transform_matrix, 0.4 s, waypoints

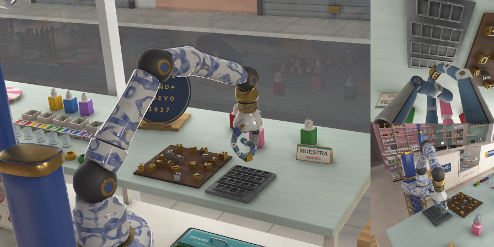R 545 -242 82, 0 1 -100, 53 85 1, 28, tips 0 28 103, 17 8 147, -17 8 146. Base. Camera -1085 -830 938, 83 41 -39, 41 -91 -9
matrix: -0.845 0.534 0.000 0.545 0.534 0.845 0.011 -0.242 0.006 0.010 -1.000 0.082; gripper: 0.028; thumb: 0.000 0.028 0.103; index: 0.017 0.008 0.147; middle: -0.017 0.008 0.146
base: 0.000 0.000 0.000

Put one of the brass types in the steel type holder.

matrix: -0.988 0.155 0.007 0.554 0.155 0.988 0.008 -0.273 -0.006 0.009 -1.000 0.078; gripper: 0.013; thumb: 0.000 0.028 0.102; index: 0.000 0.006 0.139; middle: 0.000 0.006 0.139
